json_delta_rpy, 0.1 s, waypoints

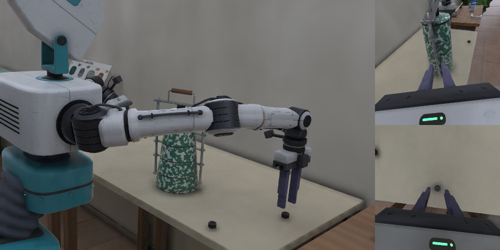R 591 -452 55, 0 0 -100, 100 2 0, 46. L 428 41 174, 42 -70 -58, -86 -52 0, 24. Base. Camera -464 -1113 588, 66 70 -25, 74 -67 6

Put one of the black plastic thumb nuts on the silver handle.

{"right": {"position": {"x": 0.5, "y": -1.3, "z": -17.6}, "rotation": {"roll": 0.0, "pitch": 0.1, "yaw": 0.0}}, "left": {"position": {"x": 8.6, "y": -13.7, "z": -0.2}, "rotation": {"roll": 0.1, "pitch": 0.0, "yaw": 0.0}}}
